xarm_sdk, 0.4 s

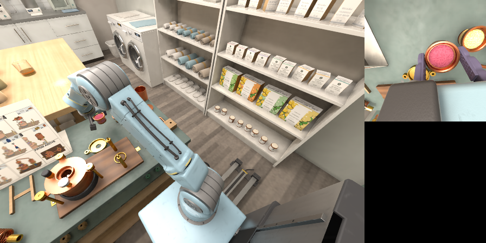R 689 176 99, 35 2 -94, 5 -100 0, 57. Base. Camera 0 134 643, 51 -43 -75, -65 -76 0
arm.set_servo_cartesian([688.8, 176.2, 98.6, 180.0, -20.6, 2.9])
arm.set_gripper_position(672)
base.move(0.0, 0.0, 0.0)

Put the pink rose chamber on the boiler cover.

arm.set_servo_cartesian([612.2, 232.0, 130.8, 179.8, -20.5, 4.8])
arm.set_gripper_position(562)
